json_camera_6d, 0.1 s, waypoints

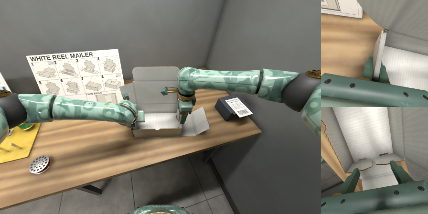R 97 33 605, -1 63 78, -3 -78 63, 78. L -127 62 649, -1 19 98, 100 -3 2, 10. Base. Head 0 50. Camera 567, 0 -64 -77
{"right": {"position": [0.097, 0.033, 0.605], "rotation": [-1.000, 0.019, -0.025, -0.030, -0.779, 0.626], "gripper": 0.078}, "left": {"position": [-0.127, 0.062, 0.649], "rotation": [-0.030, -0.981, 0.191, 0.999, -0.027, 0.020], "gripper": 0.010}, "base": [0.000, 0.000, 0.000], "head": [0.002, 0.872]}

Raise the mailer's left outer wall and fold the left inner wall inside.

{"right": {"position": [0.099, 0.039, 0.613], "rotation": [-0.999, 0.026, -0.025, -0.036, -0.771, 0.636], "gripper": 0.079}, "left": {"position": [-0.126, 0.060, 0.650], "rotation": [-0.030, -0.981, 0.193, 1.000, -0.028, 0.010], "gripper": 0.000}, "base": [0.000, 0.000, 0.000], "head": [0.005, 0.871]}
